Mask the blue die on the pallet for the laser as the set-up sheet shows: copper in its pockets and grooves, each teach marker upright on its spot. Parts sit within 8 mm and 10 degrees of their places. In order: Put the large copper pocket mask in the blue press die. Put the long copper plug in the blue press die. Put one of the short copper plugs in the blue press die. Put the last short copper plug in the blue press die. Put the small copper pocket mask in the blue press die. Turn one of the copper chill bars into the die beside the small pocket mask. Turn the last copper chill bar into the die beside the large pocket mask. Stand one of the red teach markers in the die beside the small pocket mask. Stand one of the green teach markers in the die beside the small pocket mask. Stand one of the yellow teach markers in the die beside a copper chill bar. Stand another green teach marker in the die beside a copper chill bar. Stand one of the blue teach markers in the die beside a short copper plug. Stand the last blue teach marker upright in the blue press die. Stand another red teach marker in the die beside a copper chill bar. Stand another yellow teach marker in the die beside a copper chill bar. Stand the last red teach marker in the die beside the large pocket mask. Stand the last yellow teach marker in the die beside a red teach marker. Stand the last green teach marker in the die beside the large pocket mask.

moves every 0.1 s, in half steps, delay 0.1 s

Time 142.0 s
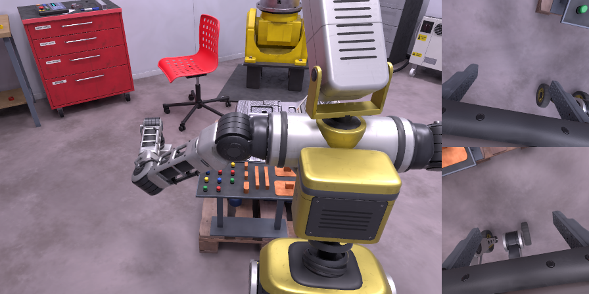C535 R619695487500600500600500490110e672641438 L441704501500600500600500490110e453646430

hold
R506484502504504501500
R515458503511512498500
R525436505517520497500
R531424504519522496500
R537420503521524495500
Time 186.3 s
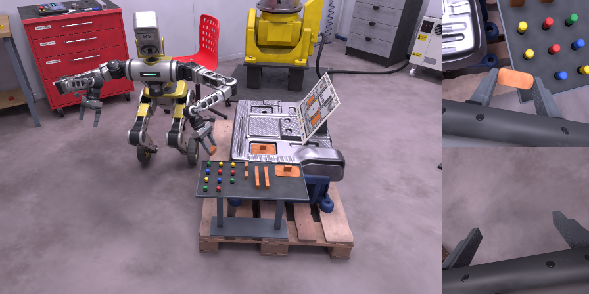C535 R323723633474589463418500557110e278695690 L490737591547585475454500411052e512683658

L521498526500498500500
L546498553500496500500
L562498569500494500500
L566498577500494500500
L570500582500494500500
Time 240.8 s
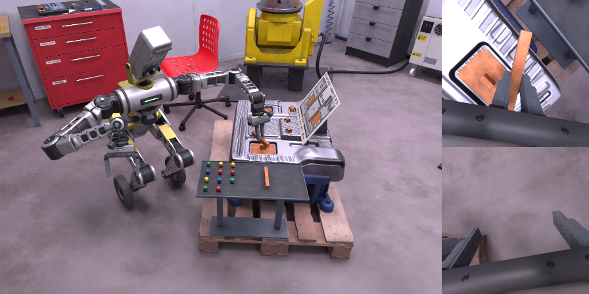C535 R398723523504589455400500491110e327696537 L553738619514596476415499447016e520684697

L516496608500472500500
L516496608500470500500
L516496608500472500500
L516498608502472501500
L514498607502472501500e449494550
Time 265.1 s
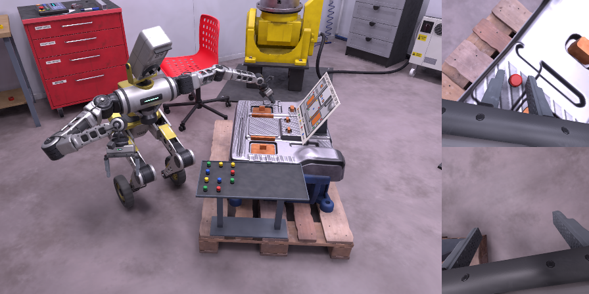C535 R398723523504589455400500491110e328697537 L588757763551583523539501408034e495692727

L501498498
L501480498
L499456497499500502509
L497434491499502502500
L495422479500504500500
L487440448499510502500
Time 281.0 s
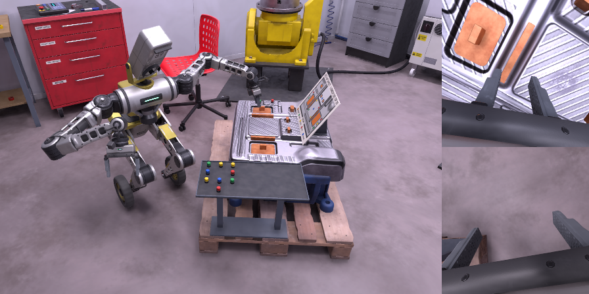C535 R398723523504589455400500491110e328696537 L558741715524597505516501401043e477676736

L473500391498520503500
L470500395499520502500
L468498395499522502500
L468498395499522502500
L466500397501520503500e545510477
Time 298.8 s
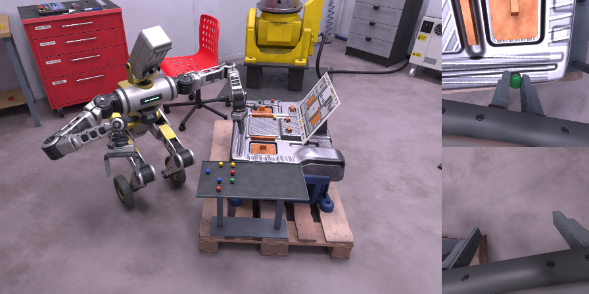C535 R398723523504589455400500491110e327696537 L530740639512599495465500406017e510680712

L541500599500478500500
L539500599500478500500
L536500600500478500500e443486544
L532500602501476498500e449494535
L530498601501476498500
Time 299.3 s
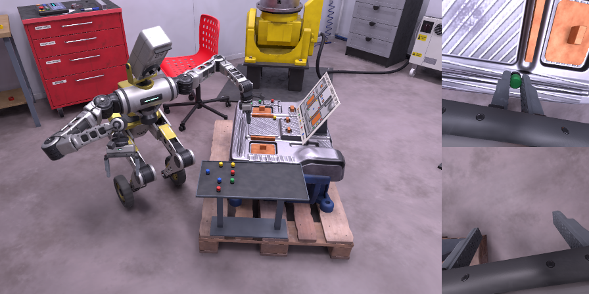C535 R398723523504589455400500491110e328697537 L542740666513599498486500401017e495676727

L527500601500478500500
L522500605502478501500
L521500604500476500500
L517508599501478498500
L512522588503480499500e476506510
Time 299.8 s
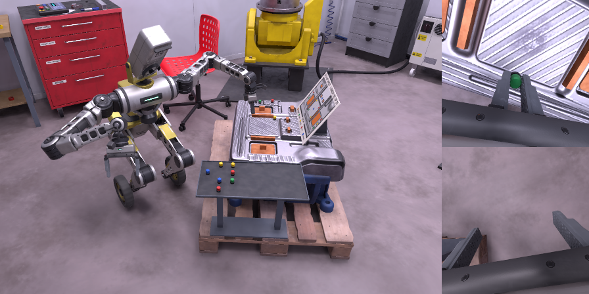C535 R398724523504589455400500491110e327696537 L549740695514599501509499400017e482674734

L508544556502486501500
L503562524500494500500
L501560506
L500550500
L500538500
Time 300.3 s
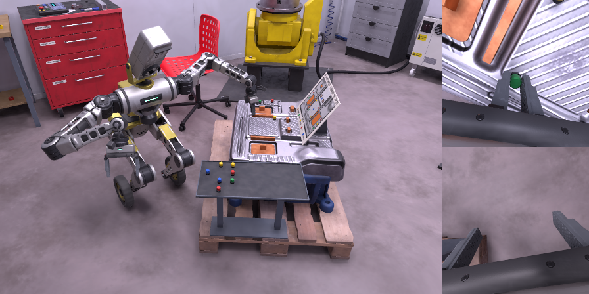C535 R398723523504589455400500491110e327696537 L550752708513599503519500402017e480676735

L500526500
L498514499
hold
hold
hold
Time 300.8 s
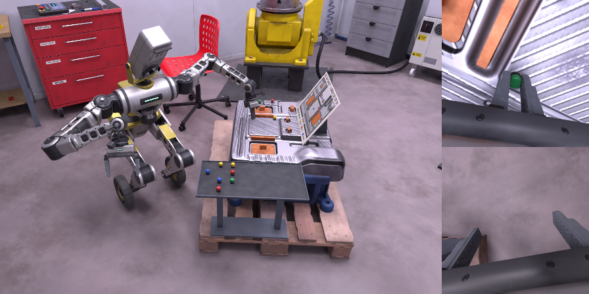C535 R398723523504589455400500491110e327696537 L550758708514599503519500402017e482677734

L498502499500500500517
hold
hold
hold
L500486500
L500462500
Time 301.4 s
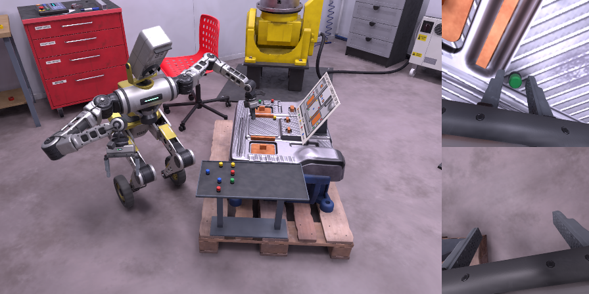C535 R398723523504589455400500491110e327696537 L550759708514599503519500402034e482677734

L499438494500502500509e487496505
L498422482500504500500
L492434456500508500500
L482466424500516500500
L477490402501520498500
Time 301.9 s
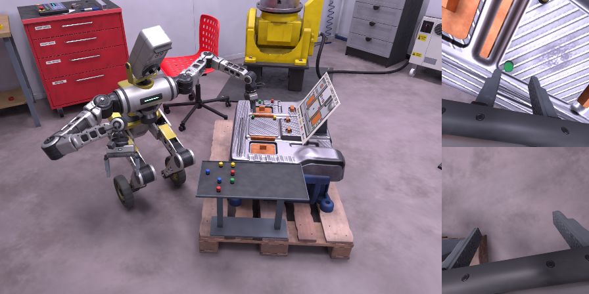C535 R398723523504589455400500491110e327696537 L549743703514599502516500401043e479674735

L475498395499520497500
L475498395499520497500e540510481
L475498395499522497500e545512477
L475498395499522497500e552512470
L474500397498520499500e557512464
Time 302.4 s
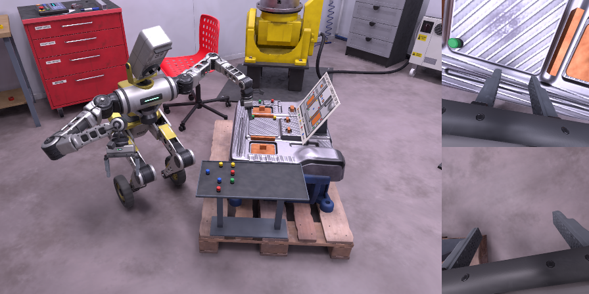C535 R398723523504589455400500491110e327696537 L543741675517599500496500400043e489675731

L472500396498520499500e559516460
L471500398499520497500
L471498398499520497500
L468500398498520499500
L468498398498520499500
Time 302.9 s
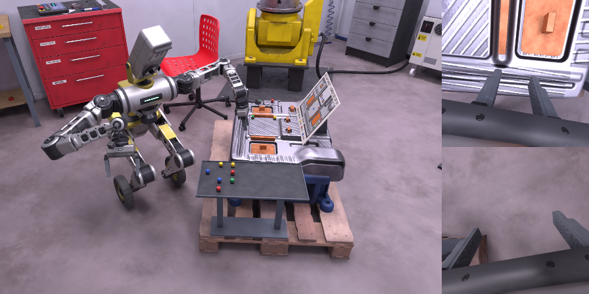C535 R398723523504589455400500491110e327696537 L535741646519598496476501403043e506679718

L468498398499520497500
L468500398499520497500
L468500398498520499500
L468498398497520498500
L467498400497522498500
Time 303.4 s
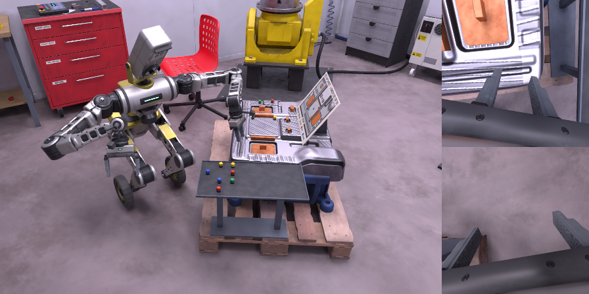C535 R398723523504589455400500491110e327696537 L527741621519598492460501408043e521685694

L464498400498522499500
L463498399499520497500e514510398
L463498399498520496500e507502401
L463498399497520498500
L461498401498520499500
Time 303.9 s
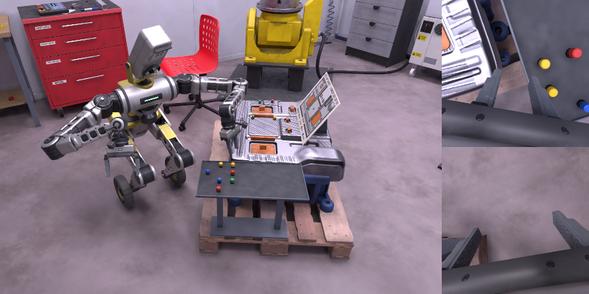C535 R398723523504589455400500491110e327696537 L516740590520597486441501419043e526689666

L459498401497520498500
L459498401497520498500
L460498400497522498500
L461498405496520499500
L462498414496518499500
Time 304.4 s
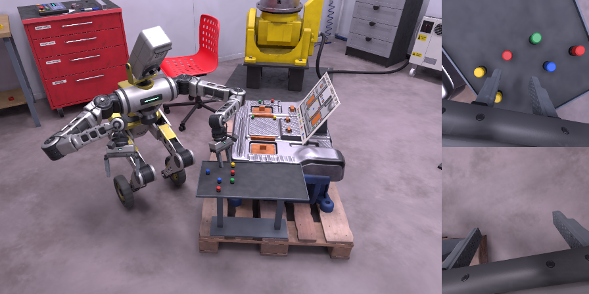C535 R398723523504589455400500491110e328697537 L505740562518597481426501432043e521691639

L472498435498514499500
L487500469
Le500492500
hold
hold
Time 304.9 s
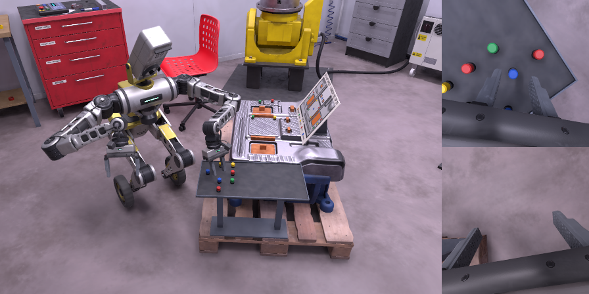C535 R398723523504589455400500491110e328696537 L499739548516596479420500440043e515690628

hold
L500520500
L500538500
L500544500
L500540500
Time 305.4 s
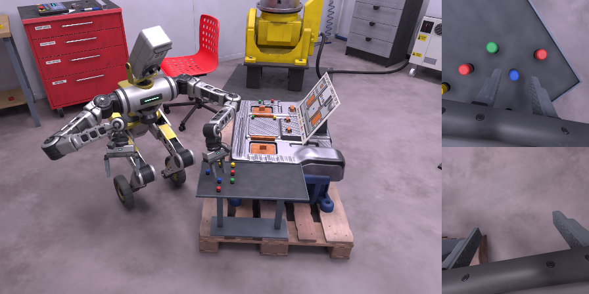C535 R398723523504589455400500491110e327696537 L499744548516596478420500440043e514692628

L500536500
L502526501
L500514500
L500504500
hold
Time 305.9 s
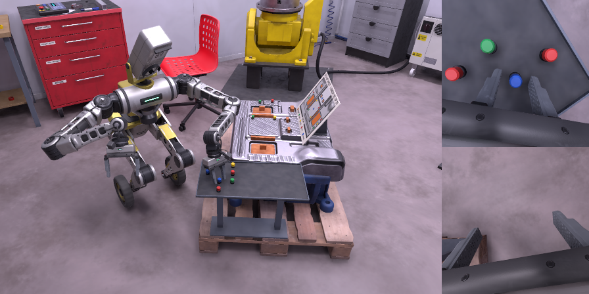C535 R398723523504589455400500491110e327696537 L499752548516596478420500440043e514696628

L500500500500500500460
L500500500500500500460
L500500500500500500460
hold
L500498500
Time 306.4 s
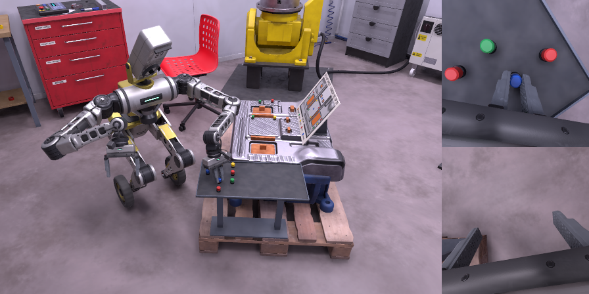C535 R398723523504589455400500491110e327696537 L499752548516596478420500440017e514696628

L500486500
L500468500
L500454500
L500454500
L501470498
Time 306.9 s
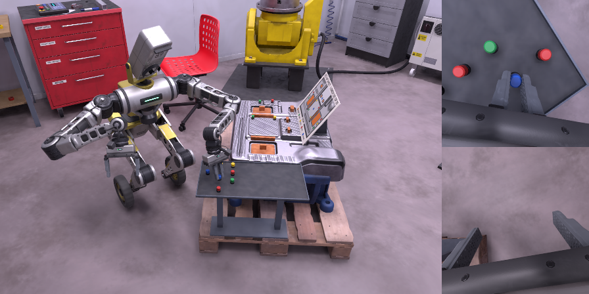C535 R398723523504589455400500491110e327696537 L499746548516596478420500440017e514693628

L500490500
hold
hold
L517492521500496500500
L535486544500492500500e528488548
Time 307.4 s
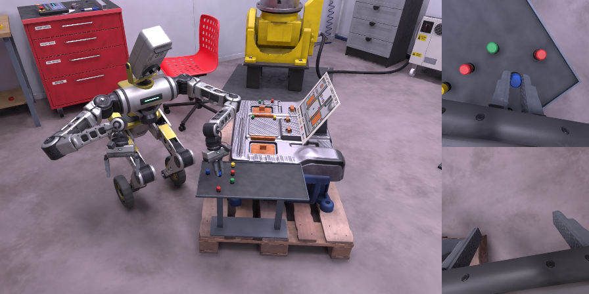C535 R398723523504589455400500491110e327696537 L499742549516596478420500440017e515692628

L547488559500490500500e534488564
L552496569500488500500e532496573
L558500578500486500500e529500581
L563500582500486500500e524498585
L563500582502486501500e519496586
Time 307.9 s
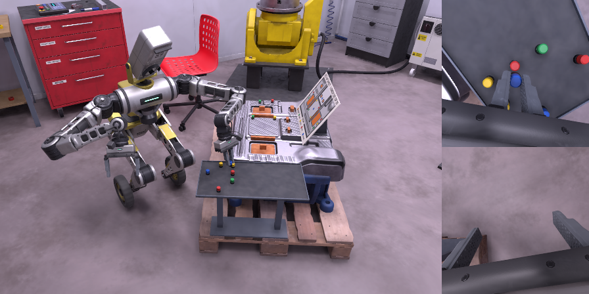C535 R398723523504589455400500491110e327696537 L514740567519596479428500431017e523690645

L563500582502486501500e513496584
L564500583501486498500e508490583
L564500583501484498500
L563500582500484500500
L563500582502486501500
